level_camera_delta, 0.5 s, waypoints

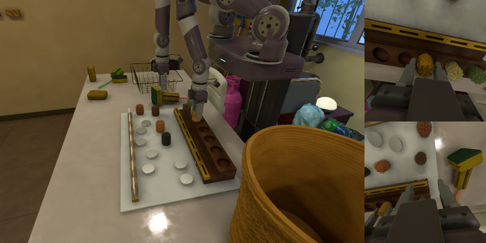R -86 405 973, 1 100 0, -25 0 97, 59. L 84 466 807, -1 100 -1, -24 1 97, 45. Base. Camera 582, 2 54 84, 100 -3 0

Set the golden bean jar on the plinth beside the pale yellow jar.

R473505511500500501500 L513508521501500500491 B500500500
